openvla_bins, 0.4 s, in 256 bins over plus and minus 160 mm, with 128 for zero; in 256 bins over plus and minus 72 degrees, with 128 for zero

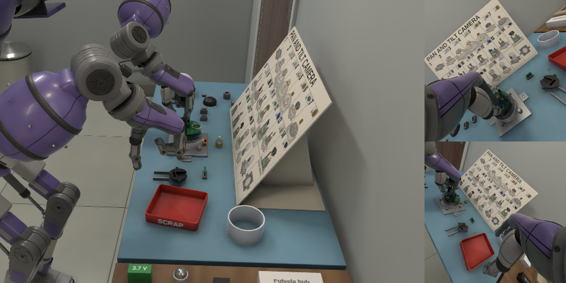R -98 32 816, -6 83 55, 91 -18 38, 46, tips 15 5 124, 15 88 125, 7 44 74, -10 40 66. L -81 -57 1087, 1 82 57, -100 -2 5, 0, tips 15 -38 124, 16 -57 126, 6 -44 66, -10 -42 58. Base. Camera 633, 6 -83 -55

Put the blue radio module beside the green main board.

128 128 128 128 128 128 122 128 128 128 128 128 128 128 128 128 128 128 128 128 132 131 128 128 128 0 128 128 128 128 128 128 128 128 128 128 128 128 128 128 128
